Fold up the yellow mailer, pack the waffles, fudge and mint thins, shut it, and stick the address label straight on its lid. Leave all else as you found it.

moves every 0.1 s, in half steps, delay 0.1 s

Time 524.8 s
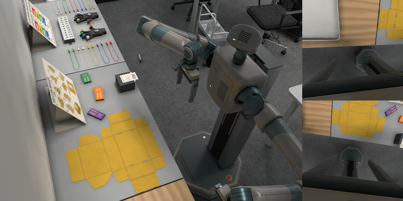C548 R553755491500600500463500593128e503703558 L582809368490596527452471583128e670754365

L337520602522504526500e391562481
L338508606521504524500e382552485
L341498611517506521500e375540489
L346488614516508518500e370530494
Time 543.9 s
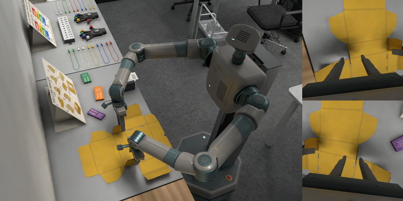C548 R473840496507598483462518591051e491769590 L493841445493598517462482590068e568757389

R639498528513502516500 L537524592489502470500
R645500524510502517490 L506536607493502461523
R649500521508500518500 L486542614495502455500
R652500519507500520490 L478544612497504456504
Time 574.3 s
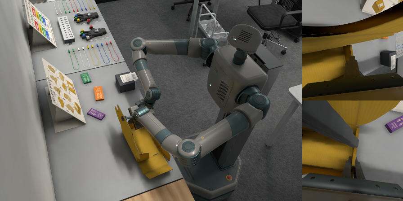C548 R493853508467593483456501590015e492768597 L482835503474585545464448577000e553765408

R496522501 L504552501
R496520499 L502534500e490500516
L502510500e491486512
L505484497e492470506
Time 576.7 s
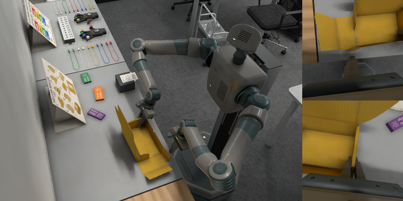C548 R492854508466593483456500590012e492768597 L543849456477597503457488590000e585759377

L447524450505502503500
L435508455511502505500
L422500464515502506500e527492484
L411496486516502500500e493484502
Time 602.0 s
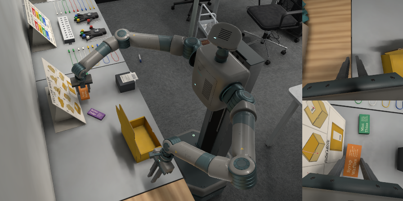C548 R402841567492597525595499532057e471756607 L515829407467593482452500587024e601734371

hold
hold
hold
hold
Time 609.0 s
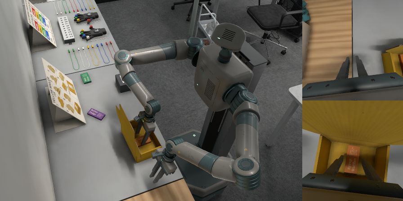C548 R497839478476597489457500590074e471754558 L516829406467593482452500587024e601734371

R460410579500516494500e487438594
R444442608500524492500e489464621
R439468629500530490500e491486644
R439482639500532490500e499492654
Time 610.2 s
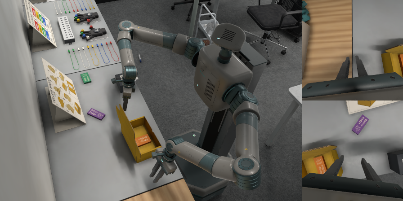C548 R468825530488599497505503600071e475747617 L516829407467593482451500587024e601734371

R358520533501540488500
R351520510500538490500
R353524488500534492500e477518435
R357528477500534494500e472520415
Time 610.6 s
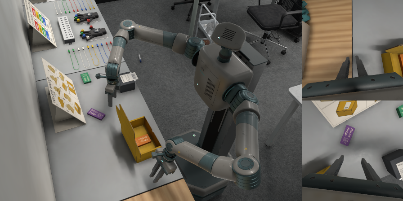C548 R446829535495600500527501596071e474750615 L516829406467593482451500587024e601734371

R376536469500530494500e472520406
R402540471500528494500e477524412
R437534478499520496500e485522435
Re491514461
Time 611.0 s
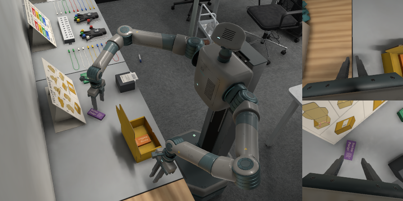C548 R428834531500600500542500591071e470753603 L516829406467593482452500587024e601735371

hold
hold
hold
hold
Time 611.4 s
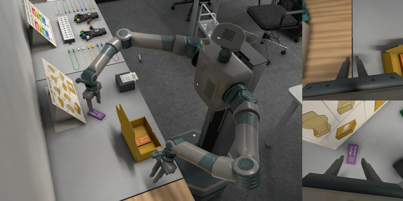C548 R425836530501600500545500589071e470754601 L516829407467593482452500587024e601734371

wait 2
R502498499
hold
R502498499
R502498499
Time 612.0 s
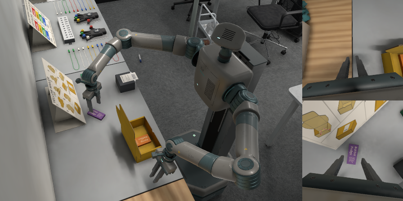C548 R425836530500600500545500589071e470754601 L516829406467593482451500587024e601734371

hold
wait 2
R502516500
R501538502
R501562502
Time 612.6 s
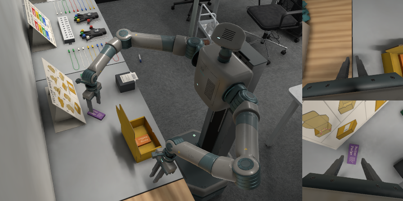C548 R425837529500600500545500589071e470755600 L516829406467593482452500587024e601734371

R501572502
R501570502
R501560502
R501550502
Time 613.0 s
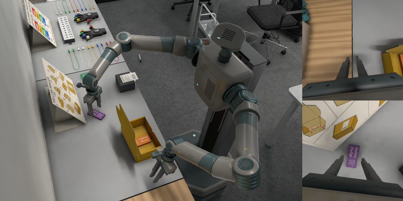C548 R425848529500600500545500589071e470761599 L516829406467593482452500587024e601734371

R504542501
R504530501
hold
hold
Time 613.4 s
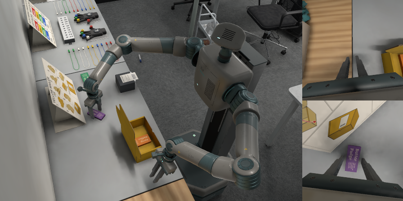C548 R425854530500600500545500589071e470764598 L516829406467593482452500587024e601734371

R500500502500500502497
hold
R501498502500500500497
R502498500500500500500
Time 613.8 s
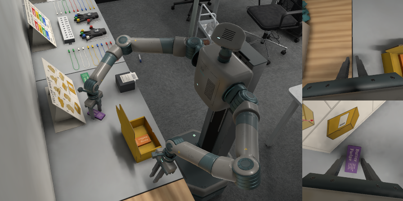C548 R425855530500600500545500589065e470764599 L516829406467593482452500587024e601734371

R502498500500500500497
hold
R502498500500500500497
hold
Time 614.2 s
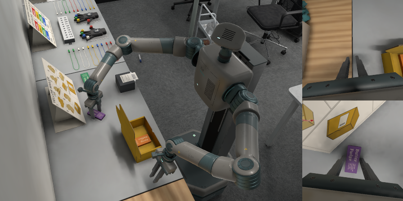C548 R425855530500600500545500589059e470764598 L516829406467593482451500587024e601734371

R502498500500500500497
hold
R502498500500500500497
hold
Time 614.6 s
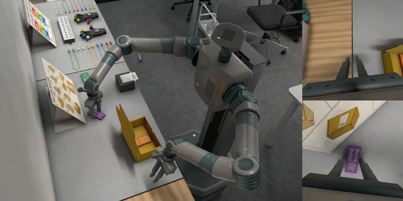C548 R425855529500600500545500589053e470764598 L516829406467593482452500587024e601734371

R501498502500500500497
hold
R501498502500500500497
hold
R502498500500500500497
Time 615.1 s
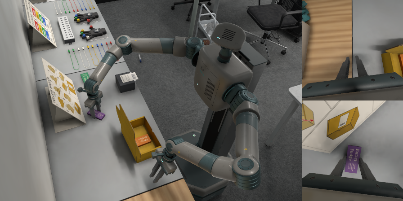C548 R425855530500600500545500589049e470764598 L516829406467593482452500587024e601734371

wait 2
R502476500500500500497
R504450501
R512416501500496502500
R527392500500490500500
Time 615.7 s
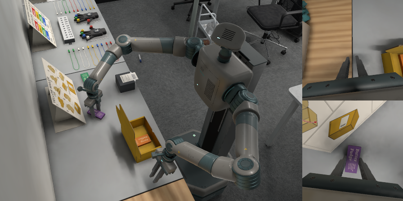C548 R425850530500600500545500589049e470761599 L516829406467593482452500587024e601734371

R554388497500478500500
R583394496500466500500
R608410498500458500500
R622422499500456500500
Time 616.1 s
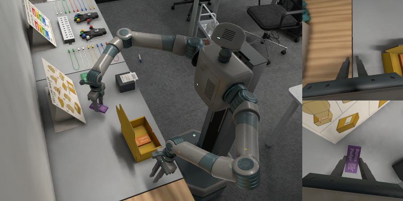C548 R435834529499600500532501595049e471753606 L516829406467593482452500587024e601734371

R631434502500458498500e511464538
R636442499500458498500e511464532
R641450496500460498500
R642458492500460498500
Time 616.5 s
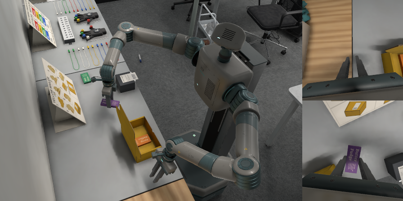C548 R455824529499600500510500599049e473747612 L516829407467593482452500587024e601734371

R644464486500462498500
R644470478500462498500
R643476465500462498500
R638482452500462498500e483484436
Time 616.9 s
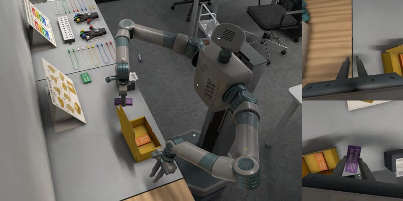C548 R476819526499600500490500599049e473744611 L516829407467593482452500587024e601735371

R628490433500464498500
R616496415500466498500
R596502396500468498500
R575508381500472498500
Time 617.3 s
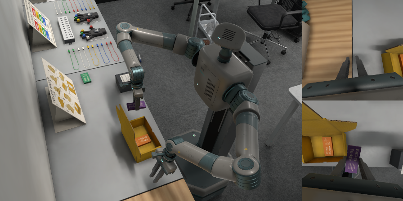C548 R494818515499600500472500596049e470743596 L516829406467593482451500587024e601734371

R549516370500474498500e491506345
R526522364500478500500
R505530363498484500500
R490536368498488500500
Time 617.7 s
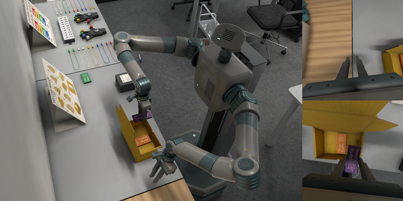C548 R500821495500600501460499592049e469744573 L516829406467593482452500587024e601735371

R482544388
R482548415
R486536447
R492522475
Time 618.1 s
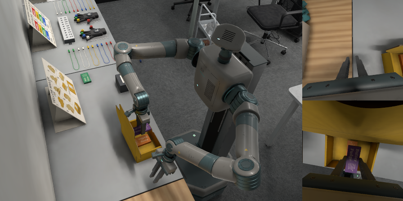C548 R498828479501600501457499590049e471749559 L516829406467593482451500587024e601735371

hold
hold
hold
hold
hold
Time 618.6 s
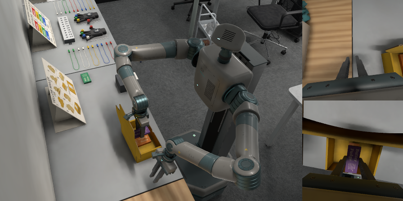C548 R497829478500600500457500590049e471750558 L516829406467593482452500587024e601735371

hold
R501498504
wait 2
R501520504 Le492494500
R501544504
R501570502
R501586502
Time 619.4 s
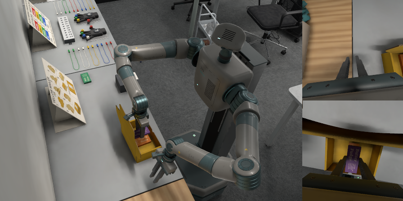C548 R497833478500600500457500590049e471753558 L516829406467593482451500587024e601734371

R501580502
R501568502
R501554502
R501544502500500502517
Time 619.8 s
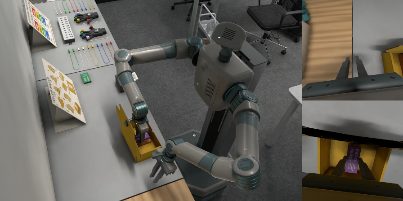C548 R497845478500600500457500590049e471760557 L516829406467593482451500587024e601734371

R501530502
hold
hold
hold
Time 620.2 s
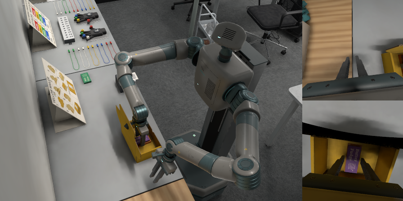C548 R497850478500600500457500590066e472762557 L516829406467593482452500587024e601734371

hold
R501472502
R501442502
R501402502
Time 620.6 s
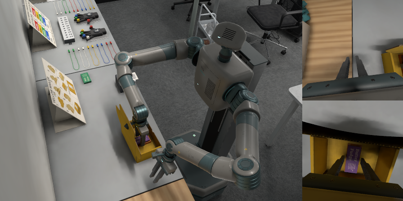C548 R497848478500600500457500590066e472761557 L516829406467593482451500587024e601734371

R500378508500502500500
R494380540500512502500
R487400575501524502500
R478432614503536505500e487450604
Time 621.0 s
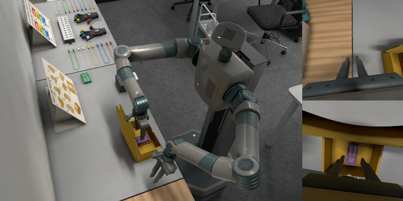C548 R497830482499600500461499592066e470750562 L516829406467593482452500587024e601734371

R468458636502542507503e490462621
R459476647504548507500e494474630
R453484647504550507500e501480638
R445490645504552507500
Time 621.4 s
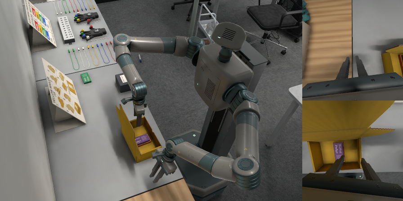C548 R490825503495600502484497599069e468745581 L516829406467593482452500587024e601734371

R438494643504552509500
R428496641504552509500
R421498637504552509500
R413502633504550509500e530500621
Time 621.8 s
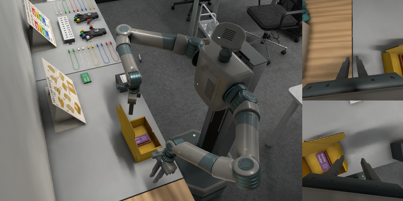C548 R480824524492600505512496599069e471744603 L516829406467593482452500587024e601734371

R410504628504548507500
R405504625504546507500
R402506620504544507503
R398506619504542509500
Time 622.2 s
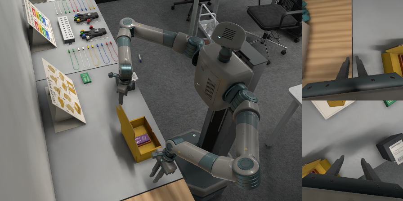C548 R465825543490599509537495593069e476745620 L516829406467593482452500587024e601734371

R395508616504542509500
R393506616504540509500e530504561
R391506613504538507500e524502545
R392506611504536507500
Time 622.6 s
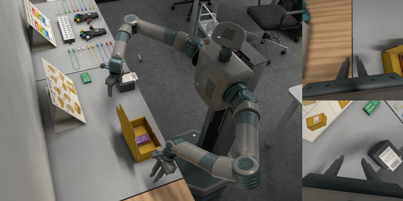C548 R448827560489598513556495583072e481746631 L516829407467593482452500587024e601734371

R390506611502534507500
R392508611502534507500
R392508611502532507500
R392506611502530507500
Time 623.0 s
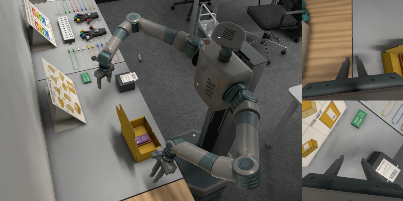C548 R431828576489598517570496571072e483748636 L516829407467593482452500587024e601734371

R392506611504530507500e499506498
R392508611504528507500e494506490
R394510612504528507503e490506483
R396512612502528509500
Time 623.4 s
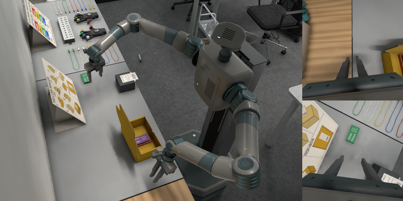C548 R414830593489597520580497559075e483749636 L516829407467593482452500587024e601734371

R398516611502530509500
R412524598502528509500
R429530579502526507500
R454526551503518505500
